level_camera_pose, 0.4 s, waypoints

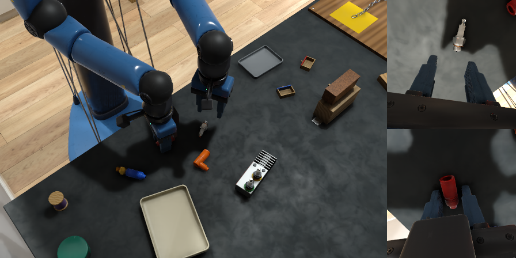R -81 870 534, 0 100 0, 46 0 -89, 33. L 48 823 607, 0 100 0, -93 0 36, 44. Camera 1682, 0 83 55, 100 0 0
R480717384500600500546500411033 L512706402500600500407500536044

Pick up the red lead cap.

R480717384500600500546500411000
